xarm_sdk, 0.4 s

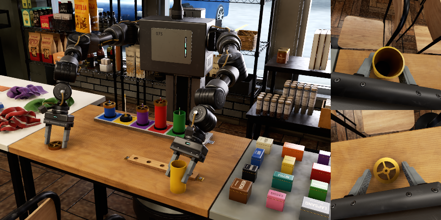R 762 -250 16, 38 0 -93, 0 -100 0, 73. L 857 297 55, 68 -18 -71, -26 -97 0, 51. Base. Camera 1736 603 669, -86 -34 -38, -37 93 1
right.set_servo_cartesian([762.5, -249.7, 16.4, -179.9, -22.1, 0.1])
right.set_gripper_position(567)
left.set_servo_cartesian([856.6, 297.2, 54.8, 179.8, -45.0, -14.7])
left.set_gripper_position(392)
base.move(0.0, 0.0, 0.0)

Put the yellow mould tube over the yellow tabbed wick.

left.set_servo_cartesian([836.1, 275.7, 78.9, 179.8, -44.9, -17.2])
left.set_gripper_position(357)
base.move(-0.1, 0.0, 0.0)
